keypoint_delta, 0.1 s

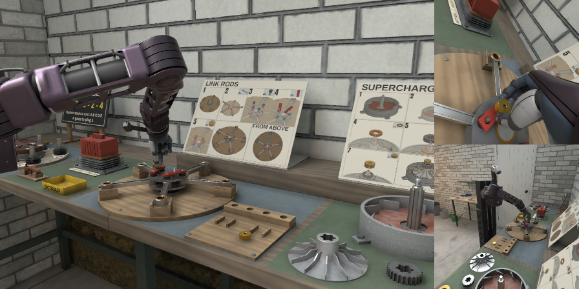R -186 293 1068, 0 100 -1, -5 1 100, 17, tips 11 24 104, 20 54 105, 4 54 105, -8 34 51, -17 33 47. Base. Camera 384, 0 22 98, 100 1 0

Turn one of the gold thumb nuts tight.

R499500500489499516510499484t505517495i499490497m500493497r500500498l500500498 B500500500
